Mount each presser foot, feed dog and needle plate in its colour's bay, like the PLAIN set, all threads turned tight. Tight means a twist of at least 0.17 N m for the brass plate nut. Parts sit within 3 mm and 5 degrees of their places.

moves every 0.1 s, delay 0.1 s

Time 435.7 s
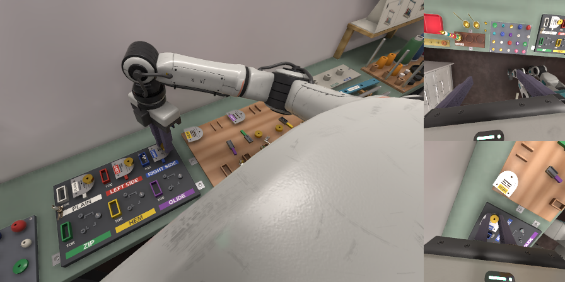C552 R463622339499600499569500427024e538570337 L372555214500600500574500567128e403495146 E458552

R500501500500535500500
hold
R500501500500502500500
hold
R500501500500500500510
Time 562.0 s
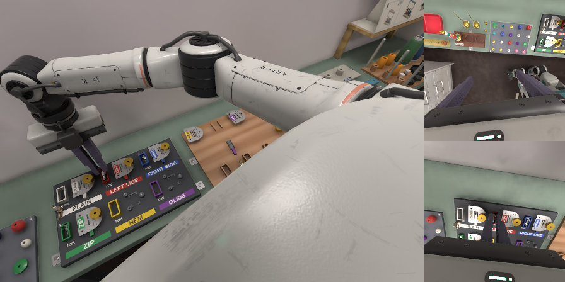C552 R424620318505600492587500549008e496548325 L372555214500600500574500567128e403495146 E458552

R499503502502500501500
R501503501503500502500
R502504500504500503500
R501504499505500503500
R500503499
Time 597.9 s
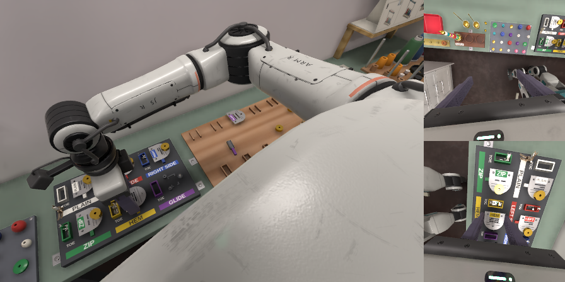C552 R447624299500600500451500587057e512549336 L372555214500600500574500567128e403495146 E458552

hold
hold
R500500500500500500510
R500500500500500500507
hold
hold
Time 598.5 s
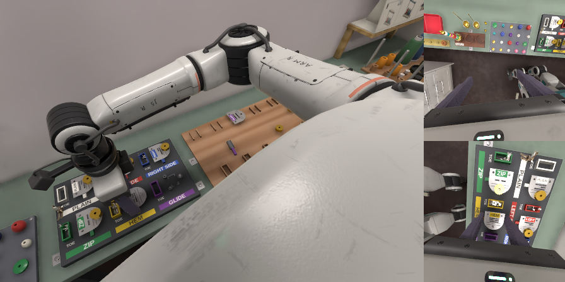C552 R447625299500600500451500587067e512549336 L372555214500600500574500567128e403495146 E458552

hold
hold
hold
hold
R500495500
R500489500
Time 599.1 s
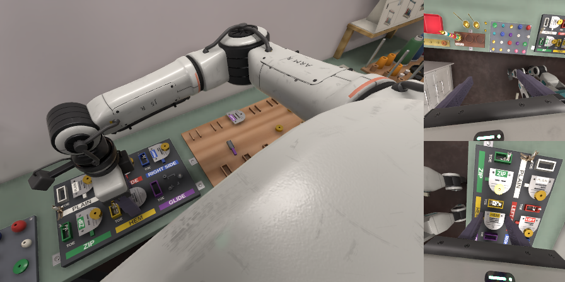C552 R447625299500600500451500587064e512549336 L372555214500600500574500567128e403495146 E458552

R501480501
R506474503500498500469
R517480510500494500500
R530490518500491499500
R543496526500487499500
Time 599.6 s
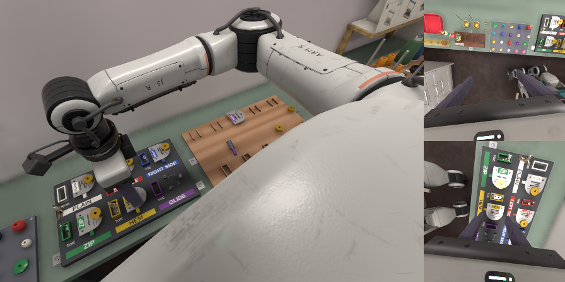C552 R452615302500600500446500584060e516545339 L372555214500600500574500567128e403495146 E458552

R552499530500484499500
R557501532500482500500
R558501532500482499500
R557500532500482499500e566491498
R556500532500482499500e567489492
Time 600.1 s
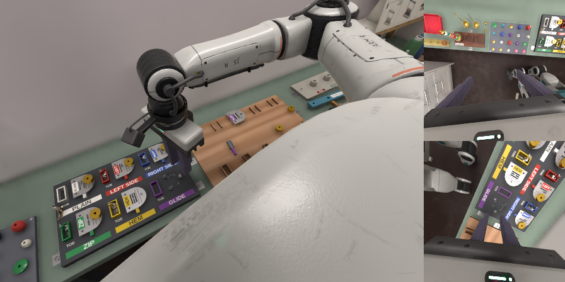C552 R481614319500600500423500563033e548542345 L372555214500600500574500567128e403495146 E458552

R557500533500482499500
R557500533500482499500
R557501533500482499500
R556501532500482499500
R556503533501482499500
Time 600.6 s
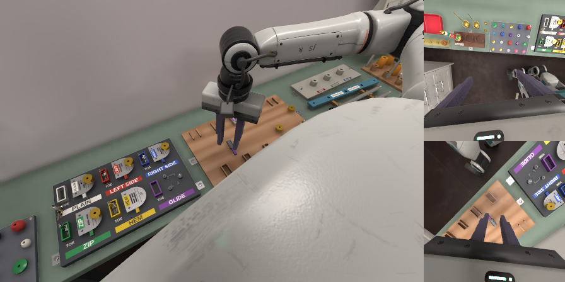C552 R512614337499600500406500534033e584538335 L371555214500600500574500567128e403495146 E458552

R557506533501482499500
R557508533500482499500
R555510532500482500500
R550511528501483500500
R542509524501486499500
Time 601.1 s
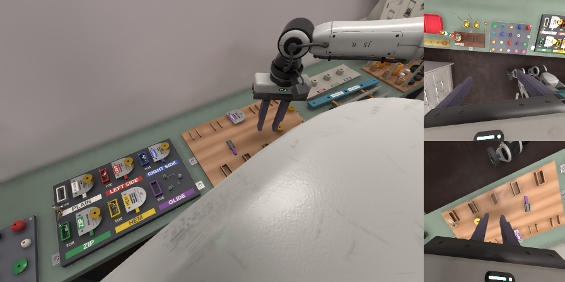C552 R542618354499600500400499502033e605535318 L372555214500600500574500567128e403495146 E458552

R527506516500491499500
R514504509500495499500
hold
hold
hold
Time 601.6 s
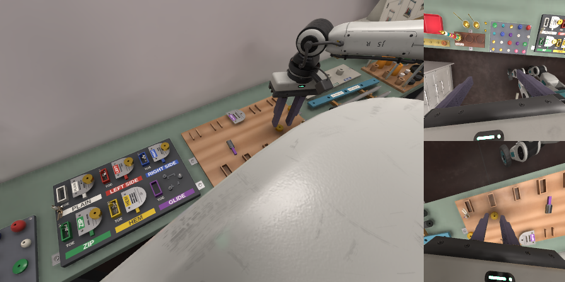C552 R553620360500600500401500490033e608533314 L372555214500600500574500567128e403495146 E458552

R500500500
hold
R500501500
R500503501
R500507501
R500510500500499500500
R499511500
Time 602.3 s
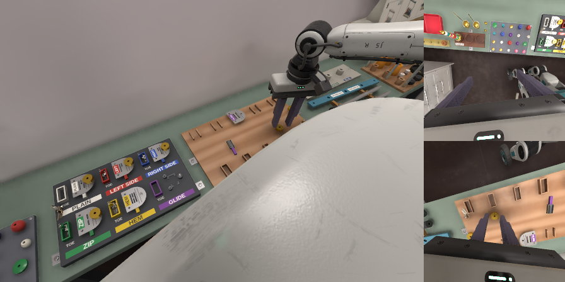C552 R553622361500600500401500490033e608533314 L372555214500600500574500567128e403495146 E458552

R500511500
R500508500
R500504500
R500502500
hold
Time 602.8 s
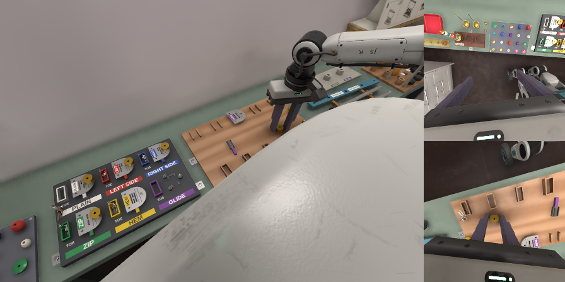C552 R552627361500600500401500489033e607534315 L372555214500600500574500567128e403495146 E458552

R500500500
R500499500500500500495
hold
hold
R500500500500500500495
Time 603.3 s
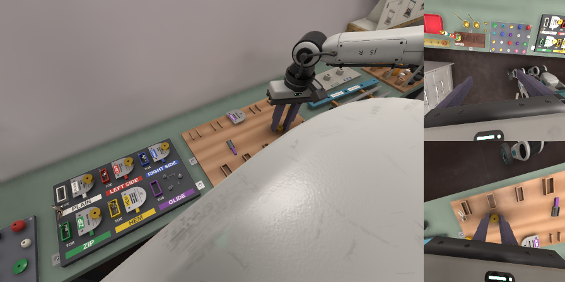C552 R553627361500600500401500489028e607534315 L372555214500600500574500567128e403495146 E458552

hold
R500500500500500500495
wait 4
R500496500
R499489500
R495477498500498500500
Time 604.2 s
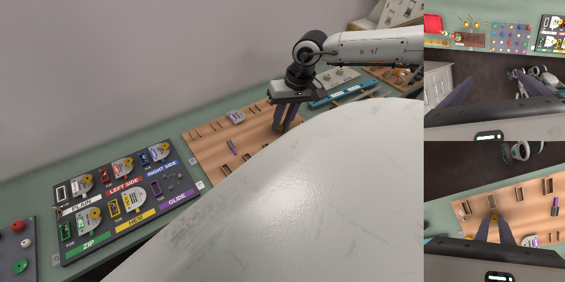C552 R553626360500600500401500489024e607534315 L372555214500600500574500567128e403495146 E458552

R489469493500494500500
R475473485500487500500
R460481477499479500500
R449491471499473500500
R443497468500471500500
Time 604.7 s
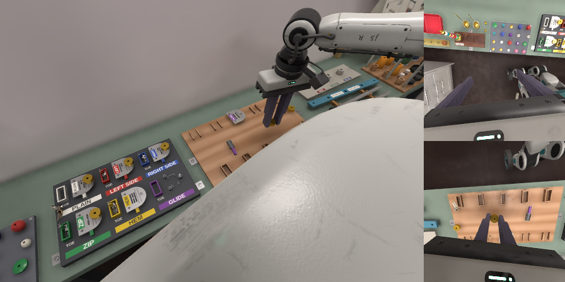C552 R539613353500600500406500465024e606534317 L371555214500600500574500567128e403495146 E458552

R442500466500470500500e465507534
R442500466500470500500e458505535
R442500467499470501500e450503534
R442500467499469501500e444504531
R442500466500469501500e439507526
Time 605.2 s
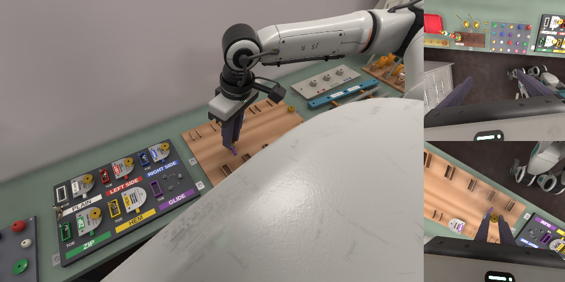C552 R507613335501600500440501420024e585537335 L372555214500600500574500567128e403495146 E458552

R442500466500470501500e434506521
R441500466499470501500e431505515
R442500467499470500500e431503509
R441499467500470501500
R443500467500470501500
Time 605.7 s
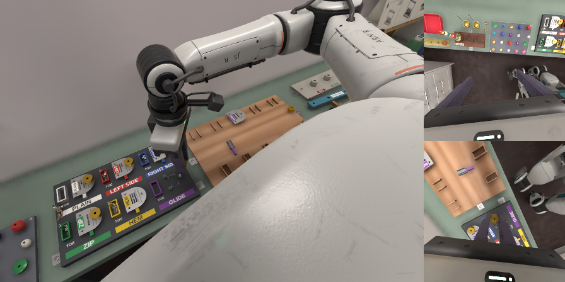C552 R476613316501600500494500400024e548540345 L372555214500600500574500567128e403495146 E458552

R448501469500473501500
R456503474499478501500
R471510484499485501500
R485517492500492501500
R495516497
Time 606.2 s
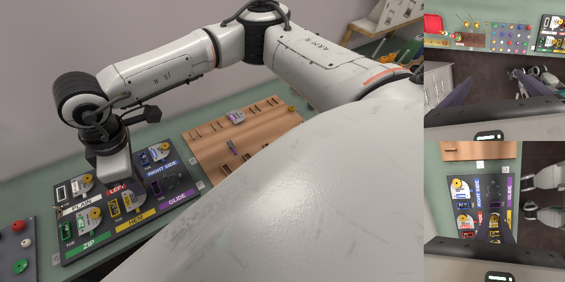C552 R454616303501600500534499406024e519542340 L372555214500600500574500567128e404495146 E458552

R499511500
hold
R500502501
hold
hold
R501500500500501501500
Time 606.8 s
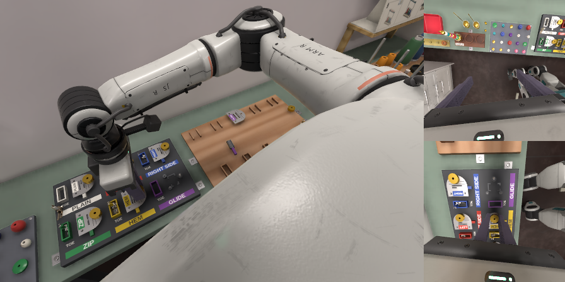C552 R453620303500600500535500406024e518544339 L372555214500600500574500567128e403495146 E458552

R501501500
R500503500
R500504500
R500503500
R500502500
